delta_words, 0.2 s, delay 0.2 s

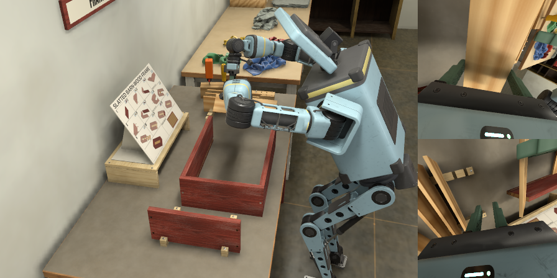R 82 918 1857, -10 92 -38, -22 -39 -90, 24. L 132 942 1715, 14 78 61, 21 -62 75, 91. Base. Camera 1117, -2 55 84, 100 3 0

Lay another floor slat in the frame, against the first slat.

R left 27 down 48 away 60 tipaway 15 tipright 4 L left 2 down 93 away 2 tipnear 17 ccw 1 tipleft 4 close 14 B500500500
